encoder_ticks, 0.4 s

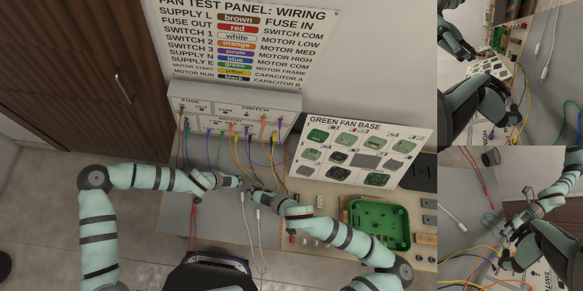R joints 56 68 -44 134 79 -63 -3, 445 -118 198, 58 -2 -81, 3 100 0, 10, tips 15 23 91, 14 56 92, 5 36 62. L joints 98 46 -98 110 58 -33 19, 491 -15 127, 49 -1 -87, 2 100 0, 10, tips 14 -23 90, 14 -56 92, 5 -36 62. Torso joints 241. Base. Camera 223 -11 1146, 35 5 -93, 14 -99 0
2683,2818,1549,3574,2946,1328,2010,10,15,23,91,14,56,92,5,36,62,3162,2570,931,3298,2712,1676,2268,10,14,-23,90,14,-56,92,5,-36,62,241,0,0,2048

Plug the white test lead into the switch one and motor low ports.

2486,2800,1523,3634,2684,1391,2016,10,15,23,90,14,56,91,5,36,63,3094,2481,969,3290,2627,1592,2355,10,15,-23,90,14,-55,92,5,-37,62,241,0,0,2048
